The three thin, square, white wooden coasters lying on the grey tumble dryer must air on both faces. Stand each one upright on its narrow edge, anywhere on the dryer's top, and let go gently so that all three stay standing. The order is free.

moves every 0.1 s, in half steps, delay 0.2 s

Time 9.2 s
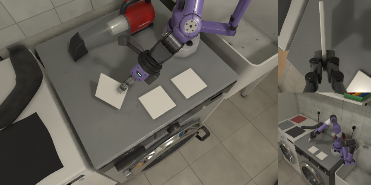C562 R489623325439577484534544583005

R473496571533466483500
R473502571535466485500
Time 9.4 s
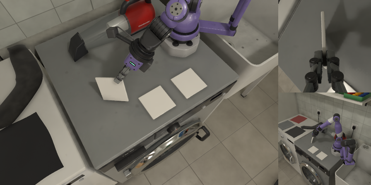C562 R486622333446583486524531592005

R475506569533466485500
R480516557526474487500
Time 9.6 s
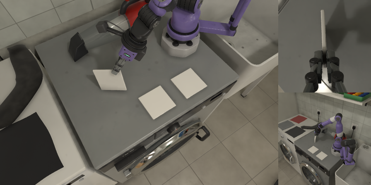C562 R483622341453588490514518597005

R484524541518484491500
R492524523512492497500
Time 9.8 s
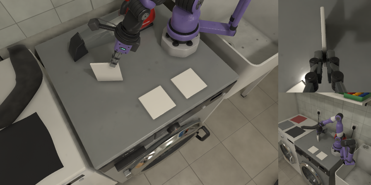C562 R481623348460591495502506600005

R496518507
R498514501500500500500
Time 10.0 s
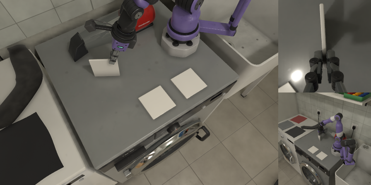C562 R479626352463593498497501600005

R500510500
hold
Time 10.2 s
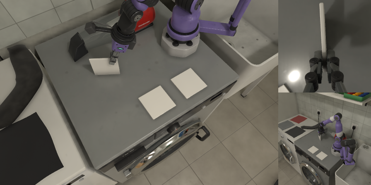C562 R479628352462593499497500600005

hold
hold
